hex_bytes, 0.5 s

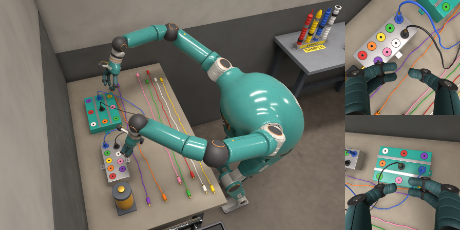R -319 1004 1040, -32 90 -30, -53 9 84, 21, tips 0 -19 130, 12 18 131, -12 18 131. L -176 1040 700, -23 96 19, 49 -6 87, 21, tips 0 20 130, 12 -18 131, -12 -18 131. Base. Camera 1162, 0 76 65, 100 0 0

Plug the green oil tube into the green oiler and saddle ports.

3209956D569936F3C7D6780080080080080080080080080026F7A473B9F03779F3D4B800800800800800800800800800800800800
